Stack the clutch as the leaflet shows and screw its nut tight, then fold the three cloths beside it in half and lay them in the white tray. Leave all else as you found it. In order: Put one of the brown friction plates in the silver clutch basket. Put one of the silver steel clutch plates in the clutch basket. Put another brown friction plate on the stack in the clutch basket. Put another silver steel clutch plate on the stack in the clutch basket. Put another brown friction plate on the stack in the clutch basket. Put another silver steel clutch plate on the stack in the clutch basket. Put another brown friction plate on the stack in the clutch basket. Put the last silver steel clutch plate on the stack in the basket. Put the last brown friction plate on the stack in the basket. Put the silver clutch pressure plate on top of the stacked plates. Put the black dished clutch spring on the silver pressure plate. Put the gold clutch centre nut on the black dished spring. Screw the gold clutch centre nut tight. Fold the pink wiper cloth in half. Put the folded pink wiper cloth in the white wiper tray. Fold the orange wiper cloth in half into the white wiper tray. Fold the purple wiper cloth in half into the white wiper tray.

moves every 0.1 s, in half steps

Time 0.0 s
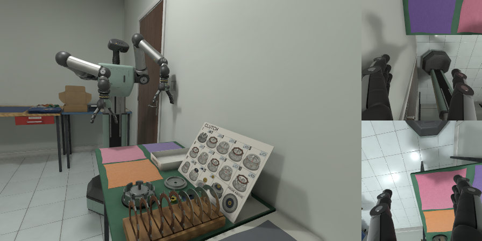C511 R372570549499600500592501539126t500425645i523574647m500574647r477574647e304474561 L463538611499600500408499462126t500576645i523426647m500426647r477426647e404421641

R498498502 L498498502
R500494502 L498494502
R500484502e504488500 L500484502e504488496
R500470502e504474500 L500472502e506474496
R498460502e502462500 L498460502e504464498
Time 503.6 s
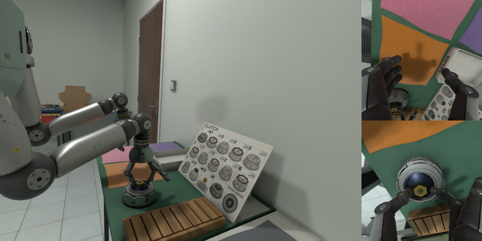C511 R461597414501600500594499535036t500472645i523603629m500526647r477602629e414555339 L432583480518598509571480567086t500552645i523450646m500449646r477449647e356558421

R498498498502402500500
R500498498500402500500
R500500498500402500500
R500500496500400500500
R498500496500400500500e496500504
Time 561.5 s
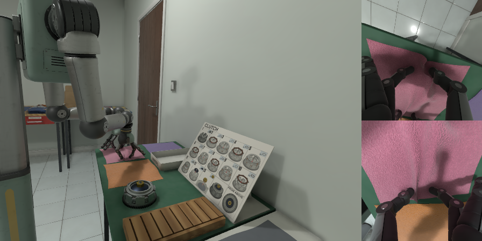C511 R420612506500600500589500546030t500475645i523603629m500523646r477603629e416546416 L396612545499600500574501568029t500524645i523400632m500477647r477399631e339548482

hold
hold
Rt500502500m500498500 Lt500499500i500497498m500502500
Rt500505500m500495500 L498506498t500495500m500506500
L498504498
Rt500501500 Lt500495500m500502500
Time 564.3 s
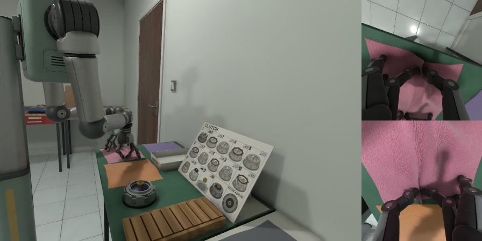C511 R420612506500600500589500546002t500485644i523578645m500505644r477578645e415546416 L396612546499600500574501568001t500509644i523422645m500490644r477419644e339548483

Rt500507498
R504504498 Lr500501500
Lr500502501
Rt500507498m500496499 Lr500503501
R504506498
hold
Rt500508498
L498506496t500493498
hold
R504506498m500495498
R504504498 L496504496
hold
R502506498t500508497 Lm500507497
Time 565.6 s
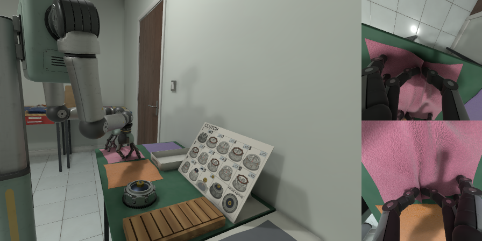C511 R420612506500600500589500546002t500486645i523578645m500506644r477578645e415546416 L396612546499600500574501568001t500508644i523422645m500490645r477423645e339548482

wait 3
Rt500506498i500502499m500497498r500502499 L498506496t500496498i500498499m500505498r500497499
Rt500497500i500511494m500507501r500512494 Lt500506500i500490495m500495500r500488494
Rt500486500i500517490m500519502r500520488 Lt500517501i500481490m500485502r500478487
Rt500483500i500517489m500522502r500517490 L498504496t500517501i500483490m500481502
R502504498t500481501i500515489r500511492 Lt500523502i500487491m500484502r500485489
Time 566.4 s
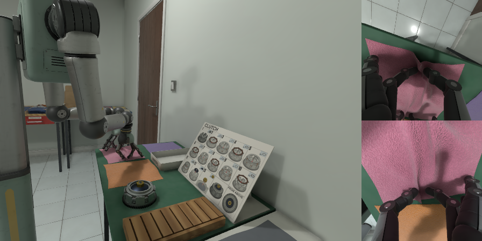C511 R420612506500600500589500546018t500481643i523592637m500517645r477594636e416546416 L396613545499600500574501568014t500515643i523405636m500482645r477404635e339548482

Rt500482501i500510492m500514501r500507494 Lt500523501i500494495m500485502r500494495
Rt500485501m500511501 Lt500522501i500491492m500487502r500496496
Rt500487501m500510501r500507494 Lt500519500i500492493m500487501r500498498
Rr500504496 Li500496496r500498498
R500506496t500495501m500504501r500504496 Lt500507500i500497497m500495501r500498498
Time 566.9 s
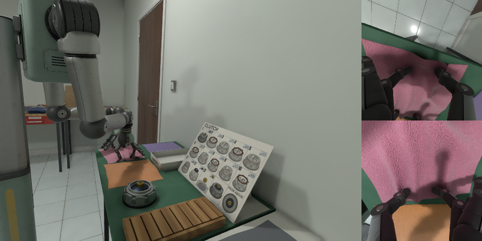C511 R420612506500600500589500546046t500466644i523602629m500529646r477601631e416546416 L396612546499600499574501568046t500537644i523399631m500473645r477400631e339548482

Rt500504500i500499501m500495500r500501499 Lt500495500i500499499m500505500r500499499
Rt500509499i500495504m500489498r500494505 Lt500489500i500502501m500511499r500502502
R498506494i500494505m500489498r500494505 Lt500488499i500505504m500511498r500506504
R496506494i500494505m500490498r500494505 L502504502i500506505r500507505
R498506494t500502501i500504497m500507502r500505496 L502504502t500492499i500505503m500505499r500507505
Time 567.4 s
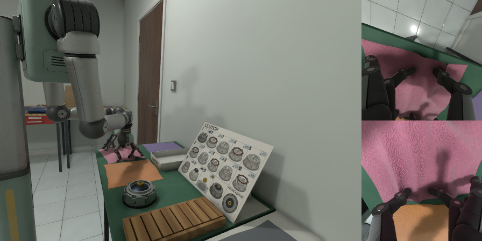C511 R420612506500600500589500546033t500469644i523597634m500519644r477596634e415546416 L396613546499600500574501568031t500531644i523407637m500482644r477406636e339548483

R498506494 L502502502t500495500m500501501r500507504
R498506494 L504502502t500500501i500493495m500488503r500490492
R496506494m500507502 L504502502t500502502i500489492
R496506494t500499502m500507502 L506502502i500489491m500489502r500489492
R496506492m500507502 L506502504t500504502m500490502r500495496
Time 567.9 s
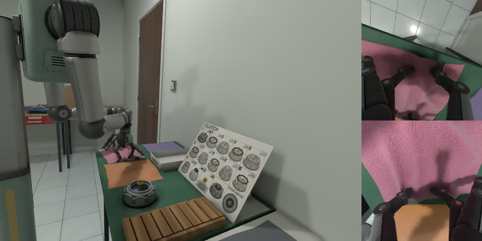C511 R419612505500600500589500546036t500472644i523602630m500525646r477602629e415546416 L398612547499600500574501568032t500527644i523400632m500477645r477399630e340548484

R496506492m500507502 L506504504t500505502i500497497m500491502
R494508492t500496501m500507501 L506504502t500506502m500491502
R494508492t500494501m500507501 L506504504t500508502
R494506492t500493501 L508504504t500509502m500492501
R494506492t500492501 L508504504t500511502m500493501
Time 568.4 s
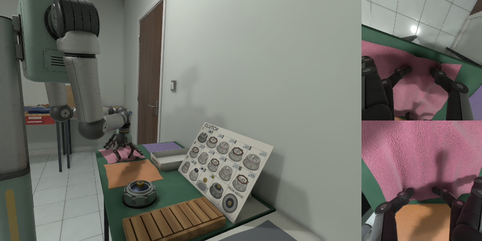C511 R418612505501600501589499546039t500473645i523602630m500530647r477602629e415546415 L399612548498600499574502568036t500525644i523401632m500471646r477397629e341548486

R494508492t500491501 L510502504500500498500t500512502i500496496
R494508492 L510502506t500514502
R492508492t500490502 L510502506t500514502
R492508492m500502501 L508502504t500515502m500495502
R492508490t500491502m500500501 L508502504t500515502
